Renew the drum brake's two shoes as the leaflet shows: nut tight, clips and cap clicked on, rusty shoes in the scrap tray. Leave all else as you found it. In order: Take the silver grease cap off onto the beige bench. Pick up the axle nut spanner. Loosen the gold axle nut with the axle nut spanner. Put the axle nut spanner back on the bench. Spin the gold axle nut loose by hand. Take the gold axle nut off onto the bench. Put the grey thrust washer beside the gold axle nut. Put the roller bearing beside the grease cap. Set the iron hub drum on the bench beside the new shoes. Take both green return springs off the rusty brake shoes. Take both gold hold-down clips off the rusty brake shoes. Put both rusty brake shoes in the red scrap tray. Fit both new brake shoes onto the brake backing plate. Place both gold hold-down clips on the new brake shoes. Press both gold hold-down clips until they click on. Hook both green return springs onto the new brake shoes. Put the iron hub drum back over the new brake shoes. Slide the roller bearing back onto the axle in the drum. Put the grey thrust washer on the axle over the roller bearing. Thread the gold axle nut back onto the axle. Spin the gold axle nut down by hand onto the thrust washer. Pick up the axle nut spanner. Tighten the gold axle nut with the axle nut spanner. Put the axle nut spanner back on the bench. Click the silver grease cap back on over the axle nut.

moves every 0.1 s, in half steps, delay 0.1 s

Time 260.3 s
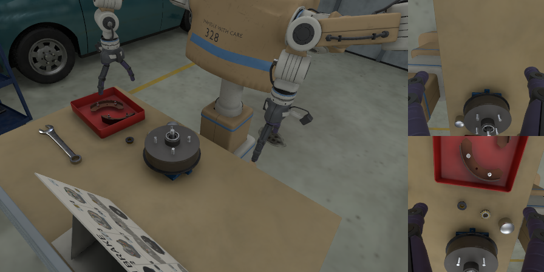C540 R428633472502600499562500578126t500426646i500574647e416544522 L556622389499600501445500417126t500575646i500426646e607535384

B490518509
B483530514
R512492499500500503500 B478539518
B475542520
B476540519
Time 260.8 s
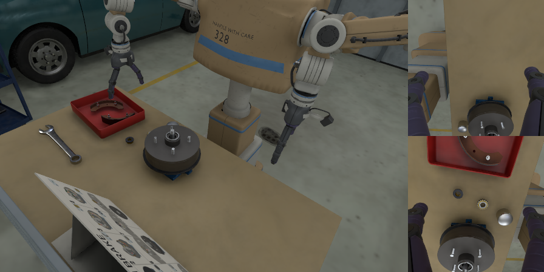C540 R441633466502600499559500581126t500426646i500574647e428544515 L572622388499600501448500415126t500575646i500426646e625535385

B479535517
B486525512
B492514507
hold
hold
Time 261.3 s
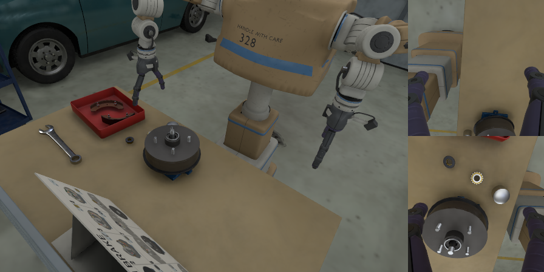C540 R461633458501600499555500583126t500426646i500574647e444544507 L596622387498600501452500412126t500575646i500426646e646534387

R501498504
hold
hold
hold
hold
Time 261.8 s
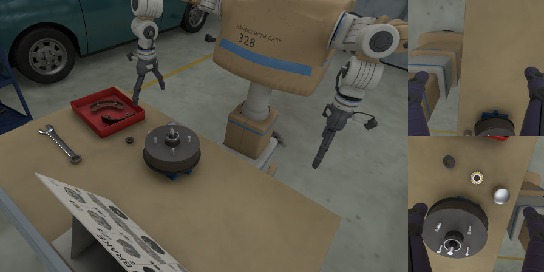C540 R461633459501600499555500584126t500426646i500574647e444544507 L595622387499600501452500412126t500575646i500426646e647535387

hold
hold
hold
R502526503t500509500i500491500
R501554504t500512500i500488500
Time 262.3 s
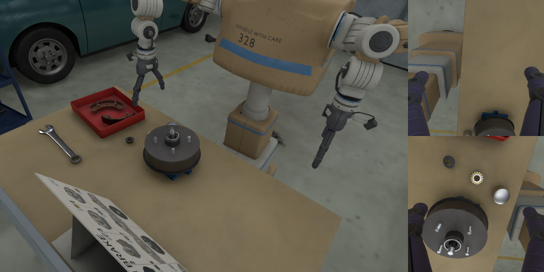C540 R461633459501600499555500584126t500426646i500573647e444545507 L595622387499600501452500412126t500575646i500426646e647535387

R501572504501500502500t500511499i500490499
R499574503t500508499i500490499
R501572504t500506500i500489500
R501574504t500505500i500488500
R501572504t500506500i500488500
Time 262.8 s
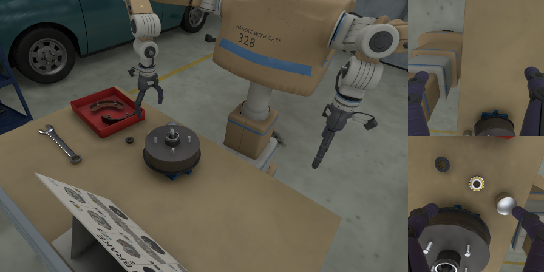C540 R460650459501600500555500584097t500442646i500556647e443554503 L595622387499600501452500412126t500575646i500426646e647535387

R501570504t500507500i500488500
R501570504499500503500t500508500i500488500e508540476
R501566504t500508500i500489500
R501538502t500508500i500495500
Rt500508500i500496500
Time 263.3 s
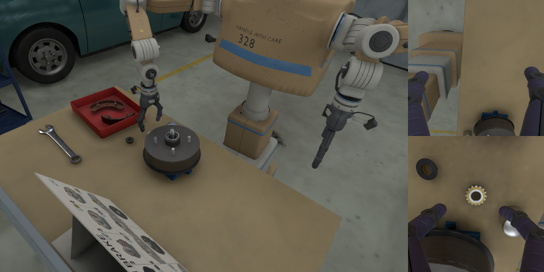C540 R460669459500600500555500584068t500453646i500538647e445565499 L595622387499600501452500412126t500575646i500426646e647535387

R501498502t500508500
R499498503500500500500t500503500i500493499
Rt500513498i500478495
Rt500504499i500495499
Rt500501500i500507501
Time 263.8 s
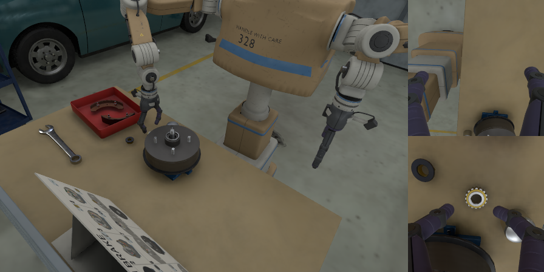C540 R460671459500600500555500584046t500464646i500527645e445566498 L595622387499600501452500412126t500575646i500426646e647535387

Rt500497501
R501496502
hold
hold
hold
